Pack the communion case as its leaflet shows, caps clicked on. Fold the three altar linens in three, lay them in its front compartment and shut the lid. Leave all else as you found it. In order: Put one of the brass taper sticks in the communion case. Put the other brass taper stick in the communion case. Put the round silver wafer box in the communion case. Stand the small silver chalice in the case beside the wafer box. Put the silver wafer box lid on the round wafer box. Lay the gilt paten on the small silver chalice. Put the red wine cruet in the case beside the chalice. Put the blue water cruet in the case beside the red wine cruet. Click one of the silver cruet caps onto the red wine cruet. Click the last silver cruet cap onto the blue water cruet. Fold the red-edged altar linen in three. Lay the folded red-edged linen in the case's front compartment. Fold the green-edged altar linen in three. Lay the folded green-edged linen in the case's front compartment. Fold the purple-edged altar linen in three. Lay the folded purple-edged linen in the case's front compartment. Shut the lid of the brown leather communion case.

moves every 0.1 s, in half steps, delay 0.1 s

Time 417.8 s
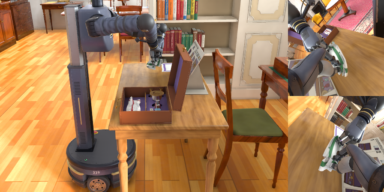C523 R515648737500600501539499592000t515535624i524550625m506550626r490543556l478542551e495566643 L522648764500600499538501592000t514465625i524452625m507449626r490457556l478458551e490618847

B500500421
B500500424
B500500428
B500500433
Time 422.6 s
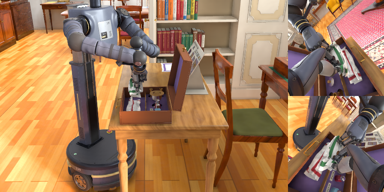C523 R489648625500600501498499600000t515535624i524550625m506550626r490543556l478542551e418581608 L485647652500600500497500600000t514465625i524452625m507449626r490457556l478458551e514629745

hold
R500502500 L500504500
R500506500 L500508500
R498514500e504502500 L498514500500502500500
R496520498e502502500 L498518500e496506508
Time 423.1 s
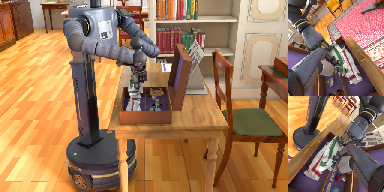C523 R489650625500600501498499600000t515535624i524550625m506550626r490543556l478542551e419581608 L485649652500600500497500600000t514465625i524452625m507449626r490457556l478458551e514630745

R496526498e500508500 L496526500e494506512
R494532498500502500500 L496532500498502500500
R492540500 L496540500500502500500
R494542498500502500500 L496542498500502500500
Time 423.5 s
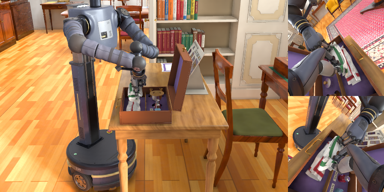C523 R487657624500600501499499600000t515535624i524550625m506550626r490543556l478542551e419584609 L484656651500600499499501600000t514465625i524452625m507449626r490457556l478458551e512632747

R496544498500502500500 L494544498
R496542500 L496544500
R496542502 L498542500
R496542500e508514504 L498542502
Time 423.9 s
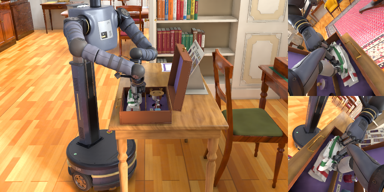C523 R486667624500600501500499600000t515535624i524550625m506550626r490543556l478542551e419589609 L483666651500600499499501600000t514465625i524452625m507449626r490457556l478458551e510635749

R498540500 L498540502
R498534500 L496536500
R498528500 L498530500
R498522500 L498522500
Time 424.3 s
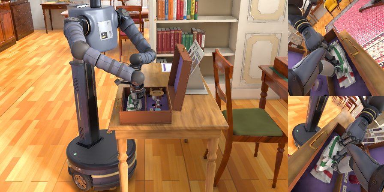C523 R486675624500600501500499600000t515535624i524550625m506550626r490543556l478542551e421593610 L482674651500600499499501600000t514465625i524452625m507449626r490457556l478458551e508638751

R498516500 L498514500
R498510502 L498510500
hold
R500500500
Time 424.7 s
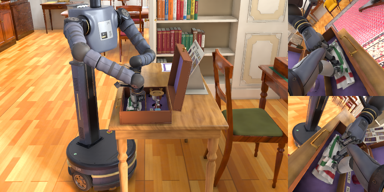C523 R486677624500600501500499600000t515535624i524550625m506550626r490543556l478542551e421594611 L482676651500600499499501600000t514465625i524452625m507449626r490457556l478458551e507639751

hold
hold
R500504500 L502504502
R500508500 L500510502
R500510500 L500514500
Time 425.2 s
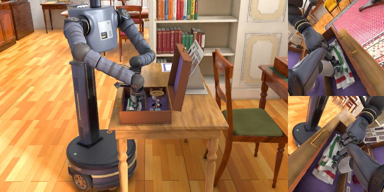C523 R486678624500600501500499600000t515535624i524550625m506550626r490543556l478542551e421595611 L482677651500600499499501600000t514465625i524452625m507449626r490457556l478458551e507639752

R500510500 L500514500
R500510500 L500514500
R500510500 L500512500
L500508500
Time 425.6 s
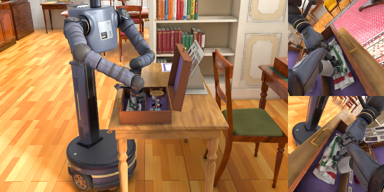C523 R486680624500600501500499600000t516535624i524550625m506550626r490543556l478542551e422596611 L482680651500600499499501600000t514465625i524452625m507449626r490457556l478458551e506640752

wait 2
Lt502485495i498506498m499506497
Rt500505498i500503500m500502499r500499502l500499501 Lt502493497i500498500m500499499r500501502l500501501
Rt500492500i501516501m501516500r500499503l500499503 Lt501507499i502484502m500485500r500501504l501502506
Rt499483500i502527501m500522500r500498508l501497506 Lt501517499i501475501m500476500r500504507l501502505
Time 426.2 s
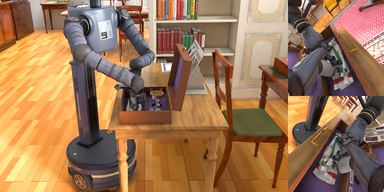C523 R486680624500600501500499600004t516535624i524555626m506554625r490542558l478541552e422596611 L482680651500600499499501600003t515464624i525448626m507445625r490458558l478460553e506640752

Rt499481501i500518500m500519500r500499505l501498507 Lt500520500i500476499m500478500r500502507
Rt500488500i499514499m500513500 Lt500513500i498479497r500501505l500500502
Ri498506499m500509500r500500502 Lt500505500i497486497r500499503
R498500504500500500500t500499500i499503500m500507500 Li499496499m499497500r500500502l500500502
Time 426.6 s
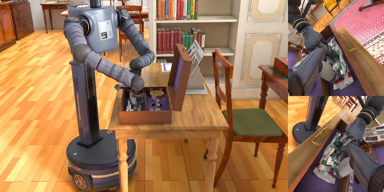C523 R486680624500600501500499600043t515517624i524576625m506574626r490541563l479539559e422596612 L482681651500600499499501600046t515483624i523420624m507425625r490460565l478461557e506640752

Rm500506499r500500502 Li500503501m499497500
R500500504r500500502 Lm499496500l500500502
hold
R500500500m501503500r500499501 L502498502l501500501
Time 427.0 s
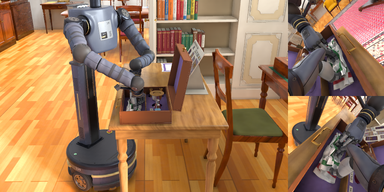C523 R486680624500600501500499600045t515517625i523576626m506578625r490541566l479539559e422596611 L482681651500600499499501600045t515483624i523422625m506424625r490460566l478461559e506640752

R500500498i500501500 L502498504m500496500
R498500498m501501501 L502500504
R498500496 L500500504
R498500494m501499501 L500500506t500497500i500501500m500501500
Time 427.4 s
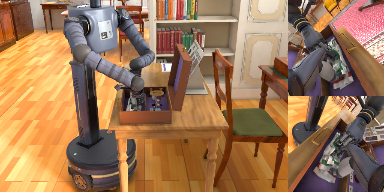C523 R486680623500600501500499600046t515517625i523577626m506580625r490540566l479539559e422596612 L482681652500600499499501600047t515483624i523423625m506420625r490460566l479461559e506640753

R500500494 L500500506t501492499i500503500m500504499r500500498l500500498
R500500494m500498500 L500498506t501489499i500505500m500506499r500500497
R500500494 L500498506t501492499r500500497l501500497
R500500494 L500500506t500497500m500503500r500500497
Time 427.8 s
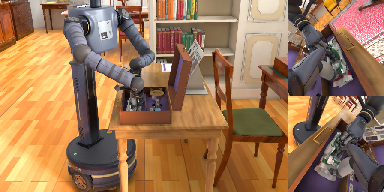C523 R486680622500600501500499600046t515517625i523577626m507578626r490540566l479539559e422597612 L482680653500600499499501600032t516473623i523427625m506426624r490460564l479461557e507641754

R500500496 L500500506t499501500r500500497l500500498
R500500496 L500500506i500501500m500501501l500500498
R500500494 L500500506r500499499l500499499
R500500494 L500500506t500502500
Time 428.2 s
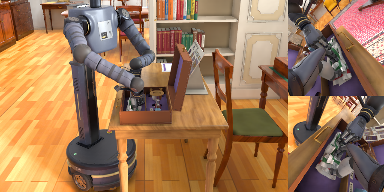C523 R486681621500600501500499600045t515517625i523577626m507578626r490540566l479539559e423597612 L482680655500600499499501600032t515474623i523428625m506427625r490460561l479460555e507641756

R500500494 L498500506t500502501r500499501l500500501
R500500494 L498500506r500500502l500501502
R500500494 L500500506
R500500494 L500500506l500500502
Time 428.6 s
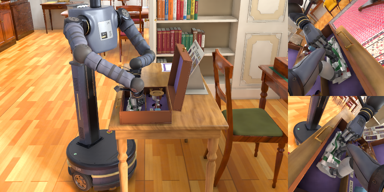C523 R486681619500600501500499600045t515517625i523577626m507578626r490540566l479539559e423597612 L482680656500600499499501600034t515476624i523428625m506427625r490460563l479461556e507641757

R500500496 L500500506r500500501
R500500498 L500500504
Lr500500501
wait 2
R500498500496500500500t500509500i500491500m500491500 L500500502504500500500t500496499i500502500m500502500
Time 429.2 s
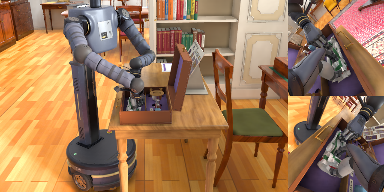C523 R486681619500600501500499600045t515517625i523577626m507578626r490540566l479539559e423597612 L482680657500600499499501600034t515476624i523428625m506427625r491460564l478460558e507641757

R500496498488500500500t500512500i500488500m500487500 L500498504512500500500r499500498l500500499
R500494494482500500500t500502500i500497500m500497500 L500496504516502500500m500502500l500500498
R500494494482500500500t500506499i500497499m499496498r500500499l500500499 L500498506518502500500t500498500r500500497
R500498494486500500500t500503500i500496500m500495500r500501500l500500501 L498500508516500500500i500501500m500502499r500499498l501500498
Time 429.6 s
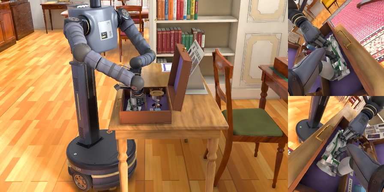C523 R486680618500600491500509600030t515524625i524569626m507570626r490540566l479539559e422594611 L482680658500600508500492600028t515473623i523430625m506429625r490460562l478460556e508639753

R500500490t500502499i500497499m500497499l500500501 L500502508
R500500488t501505499i500495499m500496499r500500499l500501499 L500502510t500498500i500502500m500502500r500499499
R500500490t500501500i500498500m500498499r500499500l501500500 L500504512l500499499
R500502490t500505500i500497500m500497500r500500499l500500499 L500504512t500497500i500503500m500503500r500499499
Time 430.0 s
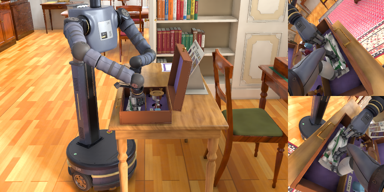C523 R486679615500599487500513599021t515530624i524565625m506566625r490540565l478539559e422593611 L482680660500599513500487599026t515471624i523431625m506430625r490459560l479460555e508639753

R500502488t500507498i499497499m500494498r500500497l500500497 L500504512t500496499i500504499m500504499r500499498l500499498
R500504488t499500500i500499500m500498499r500500501l500500501 L500504512t500495499i500505499m500505499r500499498
R502504490t500496501i500501501m500500501 L500502512t500495499i500504499m500504499r500499497l500499498
R502504490r500500502l500500502 L500500510t501495499i500503500m500503500
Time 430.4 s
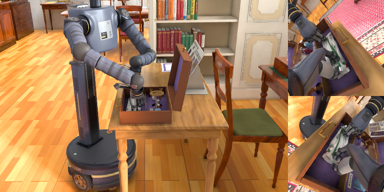C523 R485680613500599487500513599015t515533623i523563625m507564624r490540565l479539559e422594611 L482680662500599513499487599017t515466623i523435624m506434624r490458558l478459553e509639755

R500504490i500501500 L500502510t500498500l500500499
R500504490 L500502510
R500504488 L500502512t500499500i500505500m500503500
R500504488 L500502510t499507502i500501501m500500501r500503509l501502508
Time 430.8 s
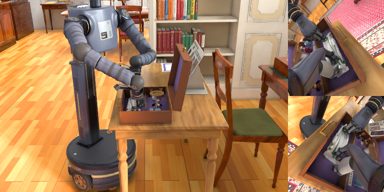C523 R486680611500599487500513599021t515529624i524566626m507565626r490540566l478539560e423595612 L482680664500599513499487599013t516463623i523435625m506436624r490457557l478459552e509640757

Ri500497499
R500500502500500500500 L500502498500500500500r500501507
Ri500497500 Li500503499r500500502
Ri500498500
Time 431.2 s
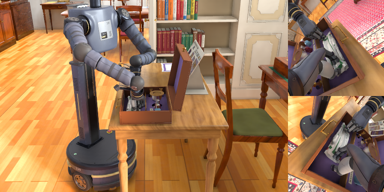C523 R486680611500599488500512599020t515529624i524564625m507565626r490540566l478539560e423595612 L482680665500599513499487599019t515470624i523435626m506436625r490460565l479461559e509640758

Ri500499500 L500500500
hold
Ri500501500
hold
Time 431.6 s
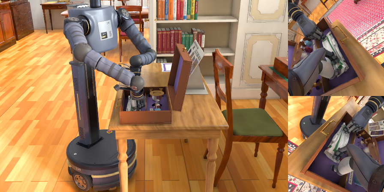C523 R486680610500599487500513599020t515529624i524563625m507565626r490540566l478539560e423595612 L482680665500599513499487599019t514470625i524436625m506436625r490460566l479461560e509640758

R500498500t500494500i500507500m500505499 L500498500t501506500i500495500m500495500
R500494500t500492500i500508500m500508499 L500494500t501509500i500490500m500492500
R500484500i500507500m500507500 L500484498498500500500t500507500i500490500
R500472500502500500500 L500472496496500500500i500495500
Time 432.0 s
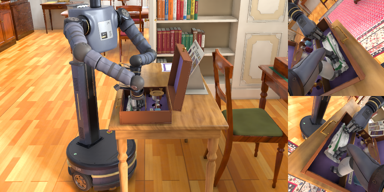C523 R486679610500599487500513599034t515522624i524571625m507572625r490540566l478539560e422594611 L482679664500599512500488599034t515478625i524428625m506429625r490460566l479461560e509639757

R500460502 L500460496496500500500i500499500
R500448502504500500500 L498446496494500500500i500501500
R500440502504500500500 L498436494492500500500
R500436504506500500500e490468492 L500434496492500500500i500501500
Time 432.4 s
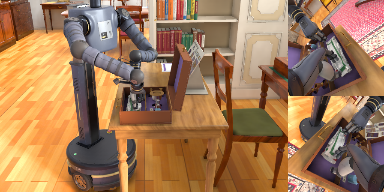C523 R486668611500599490500510599036t515521624i524572625m507573625r490540566l478539560e420590609 L482667663500600508499492600036t515479625i524427625m507428625r490460566l479461560e511637756

R500440506506500500500 L500438498492500500500
R500450508506500500500 L502450500492500500500
R500460510504502500500 L502464502492500500500
R498470512504512500500 L502478506
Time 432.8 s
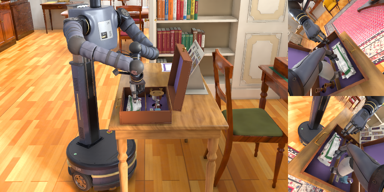C523 R486657613501600494501506600036t515521624i524572625m507573625r490540566l478539560e417584608 L482656663500600501499499600036t515479625i524428625m507428625r490460566l479461560e514635755

R498480516504522500500 L506486512498500500500
R496486522504530500500 L510490526
R494488528502534500500e456486493 L515494542
R490488536502536500500e452484493 L519496556500498500500
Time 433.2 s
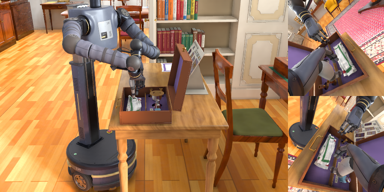C523 R485653617499600496522504598036t515521624i524572625m507573625r490540566l478539560e410582607 L484654668500600500499500600036t515479625i524428625m507428625r490460566l479461560e516635761

R491490542502536498500e454486493 L523496564
R491492546502536498500e454490495 L525496570500498500500
R491492548504536498500 L529496574
R493492548504536498500 L531496576
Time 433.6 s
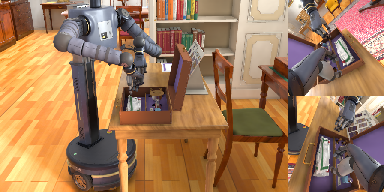C523 R483651627499600498547502588036t515521624i524572625m507573625r490540566l478539560e400580605 L490653683500600500498500600036t515479625i524428625m507428625r490460566l479461560e520635776

R495494550502536500500 L531498574500498500500
R499496550502536498500 L531498566
R501500548502536498500 L533500560502498500500
R505500544502536500500 L535502552502498500500
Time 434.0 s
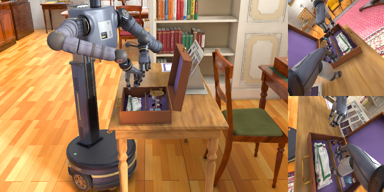C523 R482650638500600499570501572036t515521624i524572625m507573625r490540566l478539560e394578605 L497652698500600500496500600036t515479625i524428625m507428625r490460566l479461560e522631794

R507500542502536500500 L539504548502496500500
R509502544500538500500e510478500 L545506547500494500500
R511502546500538500500 L551506545
R513500548500538500500 L557508545500496502500
